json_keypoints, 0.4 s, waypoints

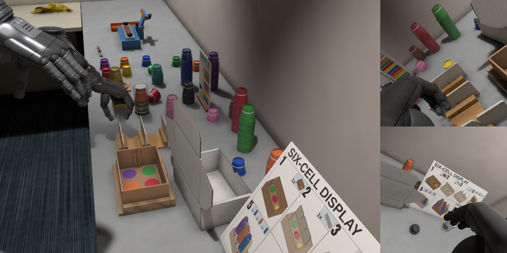R 464 -184 439, 0 0 -100, 100 0 0, 96, tips 15 -12 123, 21 106 124, 4 106 125, -13 107 122, -28 104 102. L 457 271 122, 7 1 -100, -95 -29 -7, 32, tips 15 -23 124, 24 -70 125, 7 -70 125, -10 -40 66, -21 -39 60. Base. Camera 729 -765 745, -3 84 -54, 100 4 0
{"right": {"points": [463.4, -184.3, 559.2, 405.6, -184.4, 439.1, 521.6, -184.4, 439.3], "thumb": [15.0, -12.0, 123.1], "index": [21.1, 105.6, 124.2], "middle": [4.0, 106.3, 125.3], "ring": [-12.5, 106.7, 121.6], "little": [-28.1, 104.4, 102.2]}, "left": {"points": [449.1, 269.0, 242.2, 432.0, 263.1, 120.7, 481.8, 278.5, 124.2], "thumb": [15.2, -23.2, 124.3], "index": [23.7, -70.5, 125.2], "middle": [6.7, -70.4, 125.3], "ring": [-9.9, -40.1, 66.2], "little": [-21.3, -38.9, 59.7]}, "base": [0.0, 0.0, 0.000]}

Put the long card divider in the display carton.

{"right": {"points": [463.5, -184.5, 559.2, 405.6, -184.5, 439.1, 521.6, -184.5, 439.3]}, "left": {"points": [449.3, 269.3, 234.3, 435.5, 264.4, 113.1, 478.8, 277.7, 116.1], "thumb": [15.2, -28.2, 124.3], "index": [23.7, -66.5, 125.2], "middle": [6.7, -65.4, 125.3], "ring": [-9.9, -40.2, 66.7], "little": [-20.7, -39.0, 59.8]}, "base": [-0.1, 0.2, 0.000]}
